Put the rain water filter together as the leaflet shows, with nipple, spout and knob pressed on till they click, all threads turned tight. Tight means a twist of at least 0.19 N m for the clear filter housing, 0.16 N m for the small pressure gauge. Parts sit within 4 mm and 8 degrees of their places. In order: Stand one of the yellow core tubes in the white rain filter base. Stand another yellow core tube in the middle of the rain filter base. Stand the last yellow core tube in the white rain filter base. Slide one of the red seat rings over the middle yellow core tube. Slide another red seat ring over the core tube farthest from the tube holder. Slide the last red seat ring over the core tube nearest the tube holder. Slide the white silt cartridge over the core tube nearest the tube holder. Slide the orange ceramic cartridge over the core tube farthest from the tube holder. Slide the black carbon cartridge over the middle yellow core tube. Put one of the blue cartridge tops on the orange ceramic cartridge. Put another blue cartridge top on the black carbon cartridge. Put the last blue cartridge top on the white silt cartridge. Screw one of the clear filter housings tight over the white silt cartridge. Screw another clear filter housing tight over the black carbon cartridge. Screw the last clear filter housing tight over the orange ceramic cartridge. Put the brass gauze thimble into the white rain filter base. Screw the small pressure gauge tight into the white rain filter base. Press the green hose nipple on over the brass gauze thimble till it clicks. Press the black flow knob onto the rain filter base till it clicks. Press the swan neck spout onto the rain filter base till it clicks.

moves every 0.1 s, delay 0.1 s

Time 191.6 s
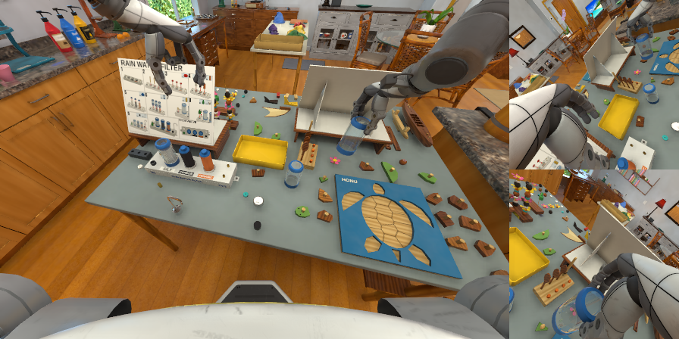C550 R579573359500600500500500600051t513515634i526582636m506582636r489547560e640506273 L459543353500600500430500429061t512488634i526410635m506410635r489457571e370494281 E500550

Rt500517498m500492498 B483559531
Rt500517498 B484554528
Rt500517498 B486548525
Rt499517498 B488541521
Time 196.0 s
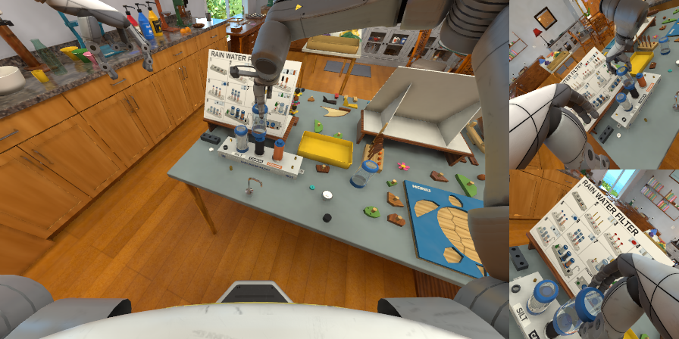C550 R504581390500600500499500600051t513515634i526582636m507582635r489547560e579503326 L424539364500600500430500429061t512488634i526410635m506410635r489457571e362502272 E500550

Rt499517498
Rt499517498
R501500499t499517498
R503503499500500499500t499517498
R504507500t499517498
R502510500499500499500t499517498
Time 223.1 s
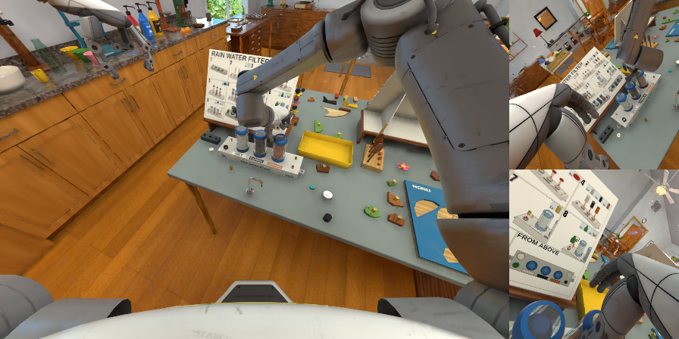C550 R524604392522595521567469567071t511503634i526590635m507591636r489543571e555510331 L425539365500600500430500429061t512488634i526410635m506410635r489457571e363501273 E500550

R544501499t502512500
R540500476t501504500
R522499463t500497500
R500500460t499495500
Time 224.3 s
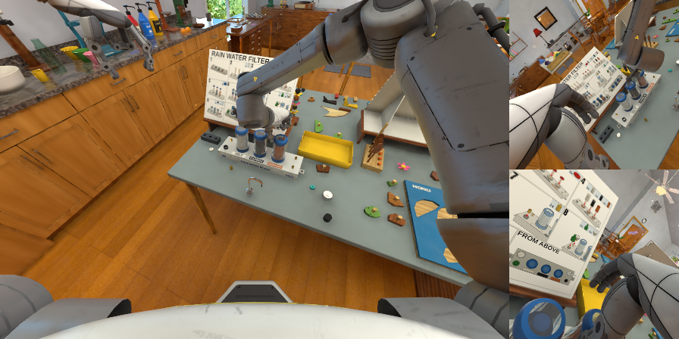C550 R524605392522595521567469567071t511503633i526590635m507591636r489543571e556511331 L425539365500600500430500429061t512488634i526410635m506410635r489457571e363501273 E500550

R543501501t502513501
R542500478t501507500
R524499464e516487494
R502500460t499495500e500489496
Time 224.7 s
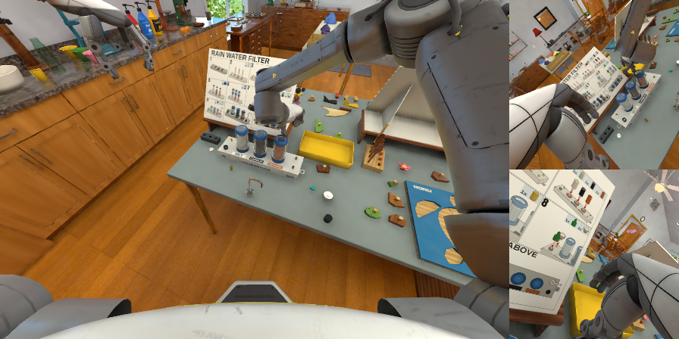C550 R538606393522595522568469566055t513519634i526590635m507591636r489543571e565509330 L425539364500600500430500429061t512488634i526410635m506410635r489457571e362501271 E500550

R481500467t499495500
R466501478t499495500
R463501495t499496500
R469500517t500497500
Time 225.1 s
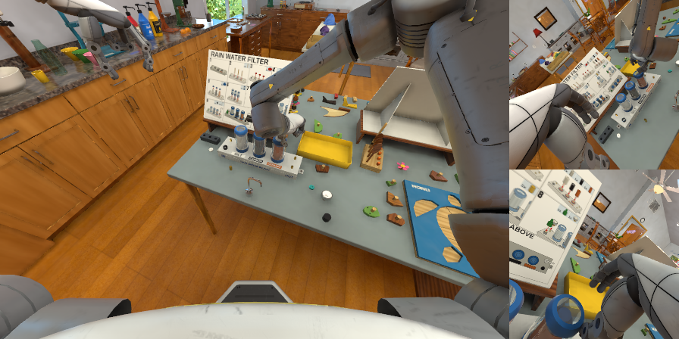C550 R533606380522595522567468567061t512513634i526590635m507591636r489543571e561506330 L424539365500600500430500429061t512488634i526410635m506410635r489457571e362502273 E500550

R481500534
R494500543
R513500539t501506500
R535500525t501507500
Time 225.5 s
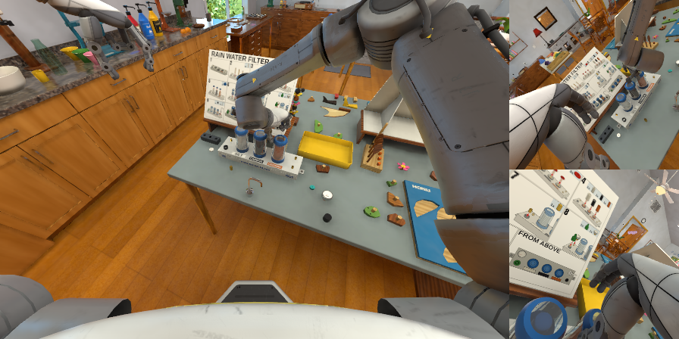C550 R523606392523595521567469567069t511505634i526590635m507591636r489543571e554512332 L425539365500600500430500429061t512488634i526410635m506410635r489457571e363501273 E500550

R543499503t501504500
R540499478t500502500
R525499461
R508500453t499496500
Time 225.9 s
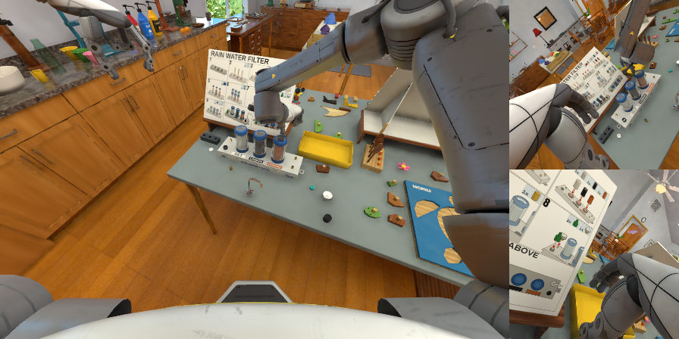C550 R537606395522595522568469567058t513517634i526590635m507591636r489543571e565509330 L425539364500600500430500429061t512488634i526410635m506410635r489457571e362501272 E500550

R487501460t499494500
R468500475t499496500
R465501491495494502500
R480504502488482507500
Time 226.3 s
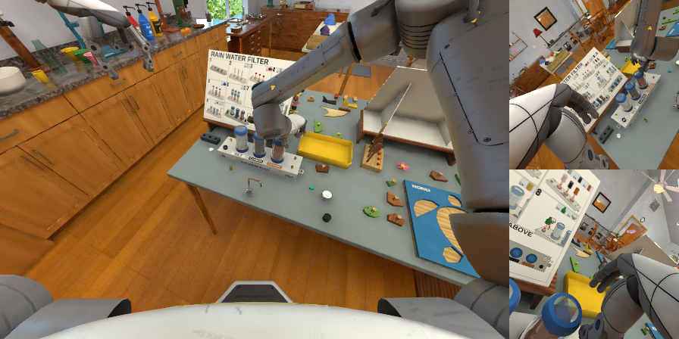C550 R533606380522595522567469567062t512512634i526590635m507591636r489543571e562506330 L424539365500600500430500429061t512488634i526410635m506410635r489457571e362502273 E500550

R494506507484474511500
R499507508482471513500e549503494
R499505506486477510500
R499501503493488506500
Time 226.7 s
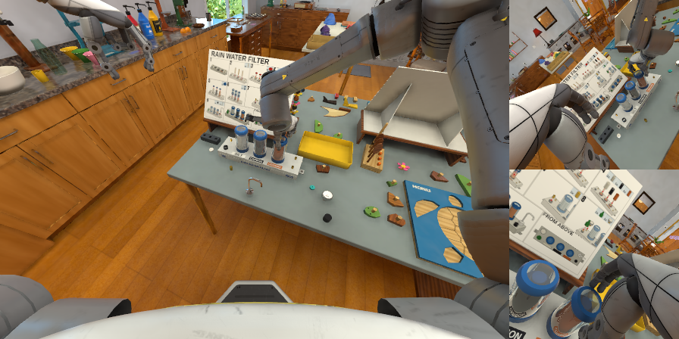C550 R526609381505600506543493590063t512511634i526590635m507591636r489543571e575506328 L425539364500600500430500429061t512488634i526410635m506410635r489457571e362501273 E500550

hold
hold
hold
Rt501504500i500496500m500496500
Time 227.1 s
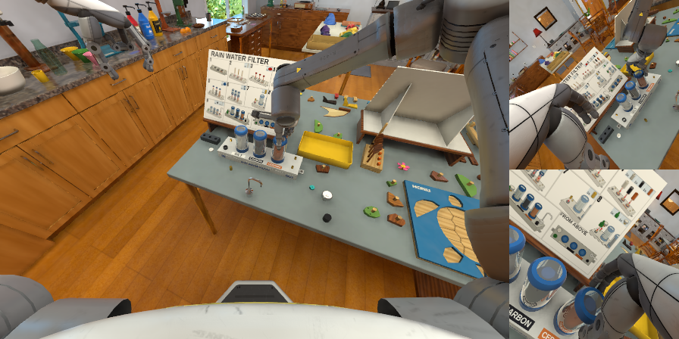C550 R525610382500600500534500594063t512511634i526590635m507591636r489543571e580507327 L424539364500600500430500429061t512488634i526410635m506410635r489457571e362502272 E500550

R502500499t501505500i500495500m500495500
Rt501505500i500495500m500495500
Rt500499500i500495500m500495500
Rt500499500i500495500m500494500
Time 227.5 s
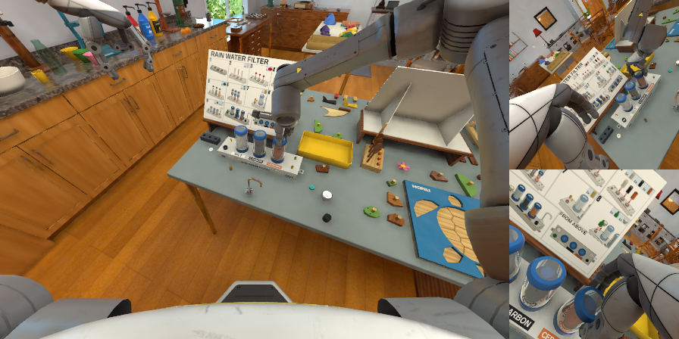C550 R525610382500600500534500594055t513514634i526586635m507586636r489543571e580507327 L424539364500600500430500429061t512488634i526410635m506410635r489457571e362502272 E500550

R501500499501504500500i499500500m500494500
R501499498500522500500t500506500i499498500m500498499
R500498498500541500500t501516498i499493499m500495498r500501498
R499499498500551500500t502524496i499488498m499491497r500500497
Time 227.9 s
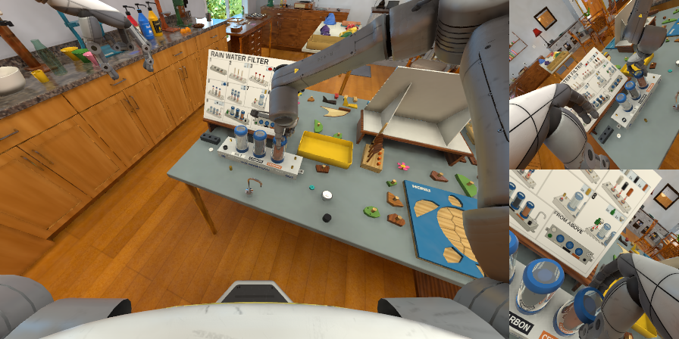C550 R525610382500600500546500589053t513514634i526584636m507582636r489543571e577508328 L424539364500600500430500429061t512488634i526410635m506410635r489457571e362502272 E500550

R499499498500554499500t502525496i499488498m499489497r500500497
R500499499500554499500t502525495i499486497m499486496r500500497
R500499500500550500500t501525495r500500497
R500499499500533500500t502525495i497486498m500487497r500500497
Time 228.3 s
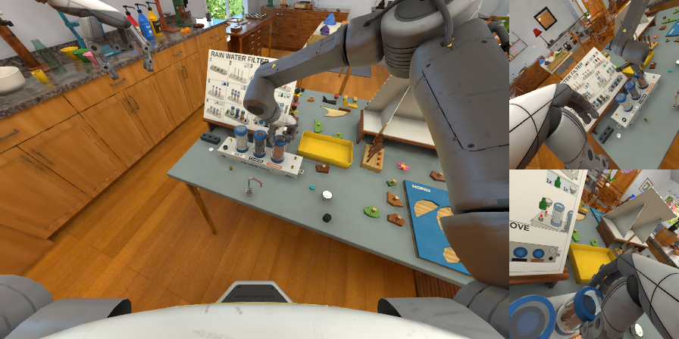C550 R525610381500600500595500532049t513516634i528582635m507582635r489544567e564515333 L424539365500600500430500429061t512488634i526410635m506410635r489457571e362502272 E500550

Rt502526495i496488498r500501497
Rt502526495r500501497
Rt502526495i496487498r500501497
Rt501519497i497490499m499490498 L498499499
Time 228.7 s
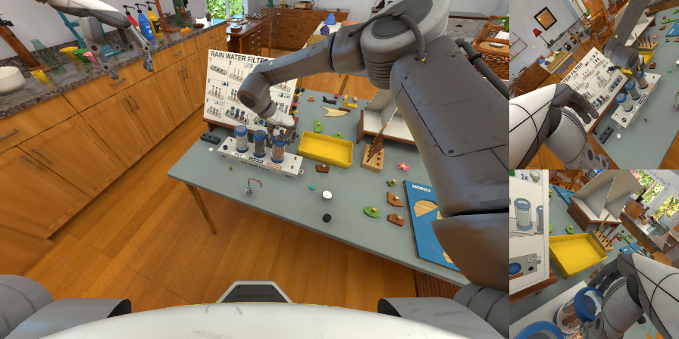C550 R525610381500600500600500505049t513516634i528582635m507582635r489544563e560520334 L425539364500600500430500429061t512488634i526410635m506410635r489457571e362502272 E500550

R500498500t500507499i499497499m500497499r500500501 L487496499
Rt500499500i501500500m501500500 L474494499
Ri500501500m500501500 L460494499
Rt500499500 L451495499e494505489
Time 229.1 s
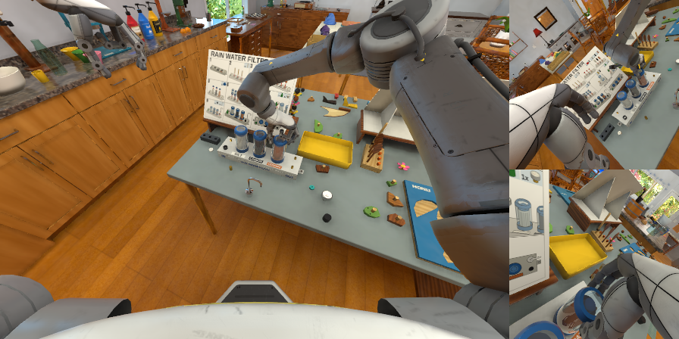C550 R525610381500600500600500505052t513515634i528583635m507583636r489545563e560520334 L419538364500600500430500429061t512488634i526410635m506410635r489457571e361503270 E500550

Ri500501500m500500499 L447498499e495504490
R501497499t500497500i500502500m500502500e496499500 L449501499
R500488498t499496500i499506500m500506500r500499503 L456503498
R497479498500499500500i498505500m500506500r500499505 L467504498
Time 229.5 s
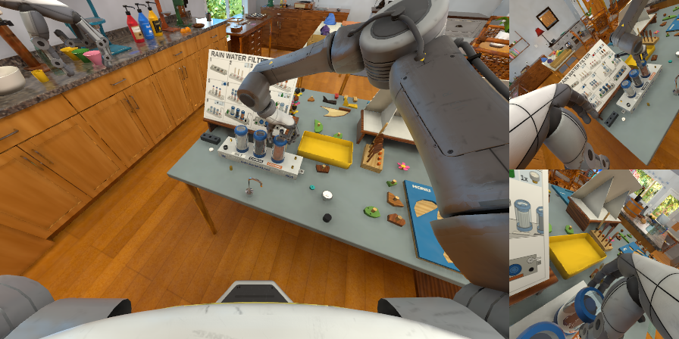C550 R525609381500600500600500504055t512513634i528585636m507585635r489545563e560519334 L397538364500600500430501429061t512488634i526410635m506410635r489457571e358505265 E500550

R484473494500493500500t500499500m500503500r500499506 L482503498
R468471491500487500500t500501500i499500500
R458478489500483500500m500499500r500500503
R456488488500482500500
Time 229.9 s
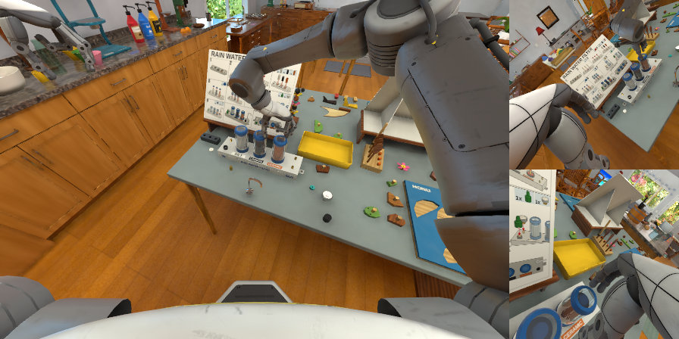C550 R517599380500600500599500514063t512511634i526590636m507591636r489543570e556512332 L387539364500600500430500429061t512488634i526410635m506410635r489457571e357507263 E500550

R457499489500482500500
R460508489500482500500
R463517490500482501500
R465522490500482501500 L502498499
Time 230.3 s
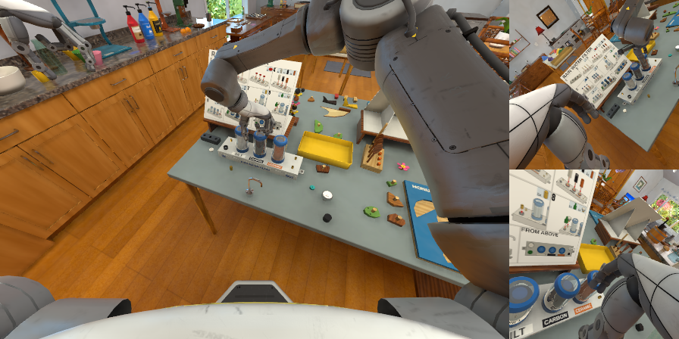C550 R499598375501600500592499540062t512512634i526590636m507590636r489543571e545511331 L387539364500600500430500429061t512488634i526410635m506410635r489457571e357507263 E500550

R467527490501482501500
R468531491501482501500
R469535491500482500500
R471537492500483500500
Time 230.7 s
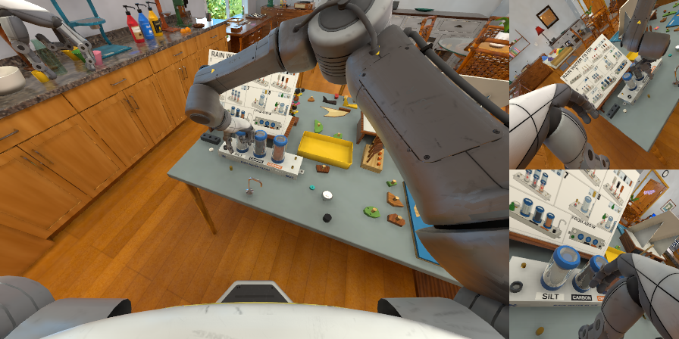C550 R484610371500600500578500563062t512512634i526590636m507590636r489543571e535517331 L387539364500600500430500429061t512488634i526410635m506410635r489457571e357507264 E500550

R479535497501488501500
R489529501501493501500
R497517501
hold
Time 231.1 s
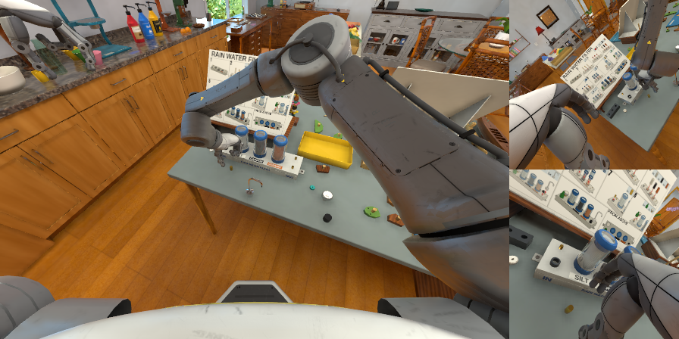C550 R474625370501600500564499576062t512512634i526590636m507590636r489543571e528527331 L388539364500600500430500429061t512488634i526410635m506410635r489457571e358507264 E500550

hold
hold
hold
hold
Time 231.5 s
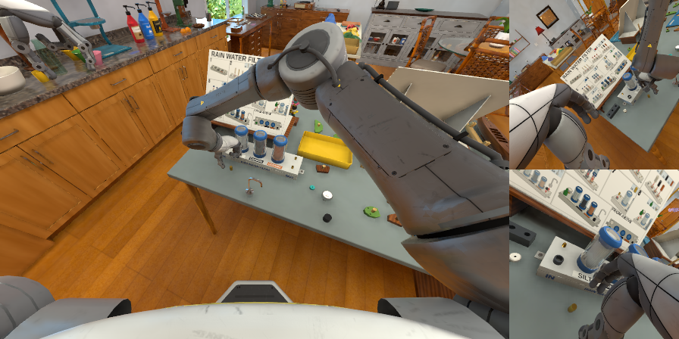C550 R474626370501600500564499577062t512512634i526590636m507590636r489543571e527528331 L388539364500600500430500429061t512488634i526410635m506410635r489457571e357507264 E500550

R501510505500500501500t501503500i500497500m500496500
R500522509t501507500i500493500m500493500
R500528508t502510500i500490500m500490500
R500527504t502511500i500489500m500489500 L501499499
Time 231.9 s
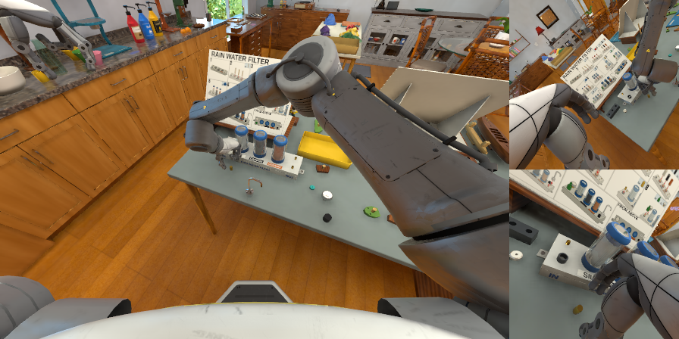C550 R473632373500600500564500577052t513516634i526585636m507585636r489543571e526532331 L388539364500600500430500429061t512488634i526410635m506410635r489457571e357507264 E500550

R501521501t502510500i500489500m500489500
R501514499t501509500i500494500m500494500
R502507499t500502500i500495500m500495500
Rt500503500
